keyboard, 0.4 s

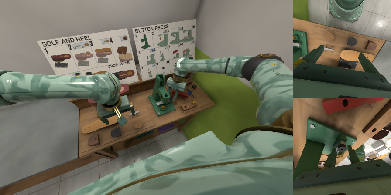R 160 524 378, -19 91 -38, 89 0 -46, 35. L -121 419 188, 0 100 0, -94 0 -35, 110. Base. Camera 600, 0 81 58, 100 0 0

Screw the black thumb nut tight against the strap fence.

R> s1 q6 x17
